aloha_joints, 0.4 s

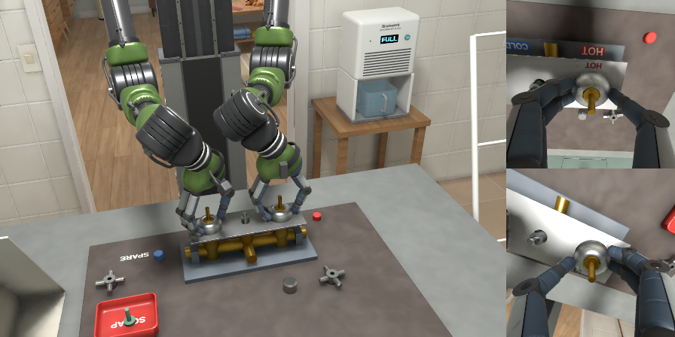R joints -9 25 78 40 -112 82, 575 -76 117, 0 0 -100, 49 -87 0, 44, tips 0 -30 145, 12 31 147, -12 31 147. L joints -24 25 76 -40 -113 -80, 578 72 115, 0 0 -100, 3 100 0, 44, tips 0 32 145, 12 -29 146, -12 -28 146. Torso joints 790. Base. Camera 1346 -131 693, -84 17 -51, 22 98 -4
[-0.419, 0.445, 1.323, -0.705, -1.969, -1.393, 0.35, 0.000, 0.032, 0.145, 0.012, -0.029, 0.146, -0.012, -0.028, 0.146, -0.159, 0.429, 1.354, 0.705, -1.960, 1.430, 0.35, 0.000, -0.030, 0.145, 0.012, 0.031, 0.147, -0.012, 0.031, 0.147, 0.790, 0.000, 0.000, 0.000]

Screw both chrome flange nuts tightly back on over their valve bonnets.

[-0.428, 0.349, 1.468, -0.701, -1.699, -1.799, 0.21, 0.000, 0.017, 0.141, 0.012, -0.018, 0.144, -0.012, -0.018, 0.144, -0.153, 0.330, 1.503, 0.688, -1.692, 1.821, 0.22, 0.000, -0.016, 0.142, 0.012, 0.018, 0.144, -0.012, 0.019, 0.144, 0.790, 0.000, 0.000, 0.000]
